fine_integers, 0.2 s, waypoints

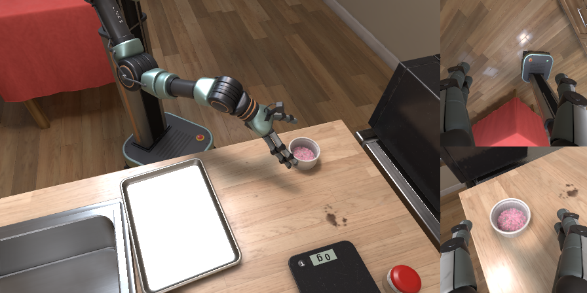R 735 -294 88, 74 27 -61, 31 -95 -4, 126, tips 0 -75 146, 12 74 147, -12 74 147. L 411 362 302, 0 0 -100, 0 -100 0, 126, tips 0 75 145, 12 -74 147, -12 -74 147. Camera 836 -880 763, -30 55 -78, 88 48 -1
73488,-29427,8773,-26441,-3909,-12834,12610,0,-7491,14558,1151,7365,14673,-1152,7365,14673,41089,36190,30155,-31415,3,29,12610,0,7516,14543,1152,-7410,14652,-1151,-7410,14652

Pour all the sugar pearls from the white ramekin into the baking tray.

73719,-28877,8454,-26567,-4528,-12884,12610,0,-7487,14559,1152,7360,14675,-1151,7360,14675,41090,36183,30156,-31414,2,14,12610,0,7516,14543,1152,-7410,14652,-1152,-7410,14652
